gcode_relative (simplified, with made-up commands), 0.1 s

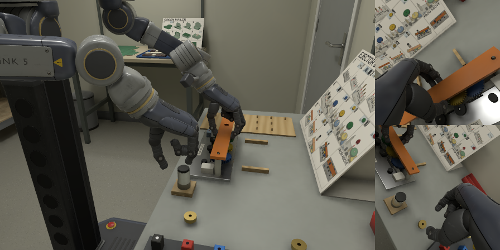R 407 -272 137, -1 1 -100, 86 51 0, 20, tips 15 22 124, 15 72 125, 6 43 74, -10 40 66, -21 39 59. L 468 -2 73, -1 -1 -100, -100 0 1, 33, tips 15 -25 124, 23 -73 125, 6 -73 125, -10 -43 56, -22 -42 51. Base. Camera 545 -718 426, -22 88 -42, 97 24 -2

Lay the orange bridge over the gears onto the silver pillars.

T1 G91 G1 X0.0 Y0.0 Z0.0 A0.0 B0.0 C0.0 S20.2
T2 G91 G1 X-0.4 Y0.5 Z-1.3 A0.0 B0.0 C0.0 S18.3
